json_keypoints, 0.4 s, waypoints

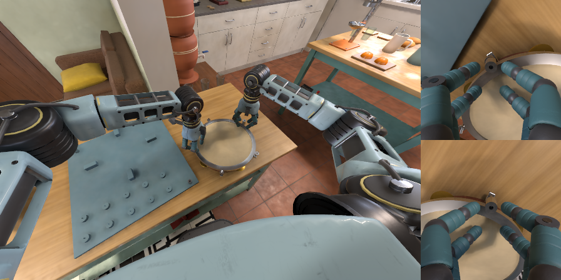R 497 -305 70, -1 0 -100, -58 -82 0, 26, tips 19 -21 131, 19 21 131, -19 20 131, -19 -21 131. L 446 -61 70, 0 0 -100, 77 -63 0, 26, tips 19 21 131, 19 -21 131, -19 -20 131, -19 20 131. Base. Head -18 54. Camera 123 -24 553, 55 -17 -82, -30 -95 0
{"right": {"points": [497.8, -305.3, 189.7, 510.3, -286.2, 69.7, 484.0, -323.4, 69.7], "thumb": [19.0, -21.2, 131.1], "index": [18.6, 20.5, 130.7], "middle": [-18.6, 20.4, 130.7], "ring": [-18.6, -20.5, 131.0]}, "left": {"points": [446.7, -61.1, 190.4, 464.0, -75.2, 70.3, 428.6, -46.1, 70.5], "thumb": [19.0, 20.8, 131.5], "index": [18.6, -21.1, 130.6], "middle": [-18.6, -20.4, 130.8], "ring": [-18.6, 20.5, 131.3]}, "base": [0.0, 0.0, 0.000], "head": [-0.307, 0.951]}

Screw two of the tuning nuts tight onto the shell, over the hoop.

{"right": {"points": [496.2, -321.8, 189.9, 487.0, -301.2, 69.9, 503.9, -342.9, 69.9], "thumb": [19.0, -21.4, 130.2], "index": [18.6, 20.4, 130.6], "middle": [-18.6, 20.5, 130.6], "ring": [-18.6, -20.5, 130.9]}, "left": {"points": [463.6, -63.7, 190.7, 485.2, -56.4, 70.7, 442.5, -71.1, 70.6], "thumb": [19.0, 21.4, 130.6], "index": [18.6, -20.8, 130.5], "middle": [-18.6, -20.4, 130.7], "ring": [-18.6, 20.0, 131.0]}, "base": [0.0, 0.2, 0.000]}
